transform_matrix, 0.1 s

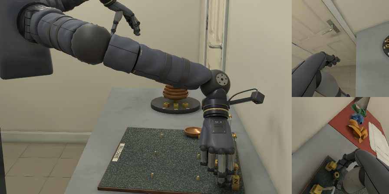R 324 -763 34, 0 0 -100, -51 -86 0, 24, tips 15 27 124, 24 66 125, 6 67 125, -10 40 66, -21 39 60. L 484 105 247, 0 0 -100, -100 0 0, 96, tips 15 12 123, 21 -106 124, 4 -106 125, -13 -107 122, -28 -104 102. Base. Camera -248 -1460 491, 45 85 -29, 88 -47 0
right matrix: 0.859 -0.511 -0.001 0.324 -0.511 -0.859 -0.003 -0.763 0.001 0.003 -1.000 0.034; gripper: 0.024; thumb: 0.015 0.027 0.124; index: 0.024 0.066 0.125; middle: 0.006 0.067 0.125; ring: -0.010 0.040 0.066; little: -0.021 0.039 0.060
left matrix: 0.001 -1.000 -0.001 0.484 -1.000 -0.001 0.000 0.105 0.000 0.001 -1.000 0.247; gripper: 0.096; thumb: 0.015 0.012 0.123; index: 0.021 -0.106 0.124; middle: 0.004 -0.106 0.125; ring: -0.013 -0.107 0.122; little: -0.028 -0.104 0.102
base: 0.000 0.000 0.000

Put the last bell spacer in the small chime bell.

right matrix: 0.860 -0.511 0.000 0.323 -0.511 -0.860 -0.004 -0.762 0.002 0.003 -1.000 0.027; thumb: 0.015 0.027 0.125
left matrix: 0.001 -1.000 -0.001 0.484 -1.000 -0.001 -0.001 0.105 0.001 0.001 -1.000 0.247
